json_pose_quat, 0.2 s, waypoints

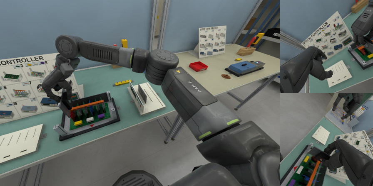R 488 148 176, -3 1 -100, 1 100 1, 11, tips 15 33 124, 24 59 126, 7 60 125, -11 42 56, -22 41 51. L 440 342 272, 0 0 -100, -100 -2 0, 30, tips 15 -15 124, 15 -78 126, 6 -44 74, -10 -40 66, -22 -38 59. Base. Camera 100 -29 502, 65 -29 -70, -38 -92 3
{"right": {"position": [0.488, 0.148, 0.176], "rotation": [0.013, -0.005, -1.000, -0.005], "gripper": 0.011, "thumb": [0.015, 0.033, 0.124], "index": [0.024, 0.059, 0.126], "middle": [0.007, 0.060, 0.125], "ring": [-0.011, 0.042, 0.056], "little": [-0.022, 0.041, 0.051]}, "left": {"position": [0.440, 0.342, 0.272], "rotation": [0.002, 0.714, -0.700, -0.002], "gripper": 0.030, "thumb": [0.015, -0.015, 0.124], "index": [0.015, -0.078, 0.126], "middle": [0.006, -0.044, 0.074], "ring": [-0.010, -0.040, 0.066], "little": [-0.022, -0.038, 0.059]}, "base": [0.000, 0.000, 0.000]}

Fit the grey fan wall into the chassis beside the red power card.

{"right": {"position": [0.486, 0.199, 0.172], "rotation": [-0.002, 0.001, -1.000, -0.022], "gripper": 0.000, "thumb": [0.017, 0.052, 0.117], "index": [0.022, 0.048, 0.121], "middle": [0.005, 0.050, 0.121], "ring": [-0.011, 0.043, 0.056]}, "left": {"gripper": 0.031, "middle": [0.006, -0.044, 0.073], "little": [-0.021, -0.039, 0.059]}}
